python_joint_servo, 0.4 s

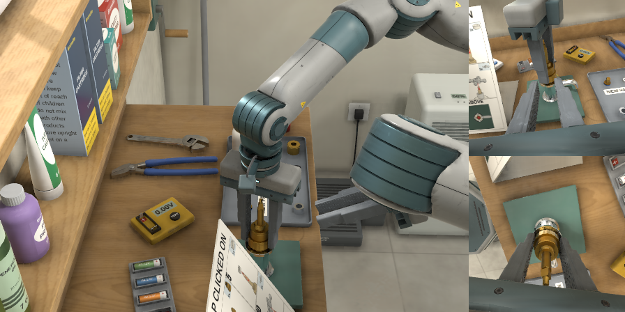R joints 113 -3 -123 67 -54 71 159, 676 63 951, 0 0 -100, 98 -22 0, 41. L joints 113 6 -118 137 46 -108 142, 566 45 1010, 90 14 -42, 16 -99 0, 26. Torso joints 641. Base. Camera 554 853 1775, 16 -76 -62, -98 -20 -1
right.servo_j([1.967, -0.045, -2.148, 1.169, -0.940, 1.240, 2.780])
right.gripper.move(0.041)
left.servo_j([1.964, 0.098, -2.052, 2.398, 0.801, -1.892, 2.484])
left.gripper.move(0.026)
torso.move(0.641)
base.move(0.000, 0.000, 0.000)

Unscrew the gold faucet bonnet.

right.servo_j([1.918, -0.018, -2.045, 1.167, -1.049, 1.305, 2.107])
right.gripper.move(0.031)
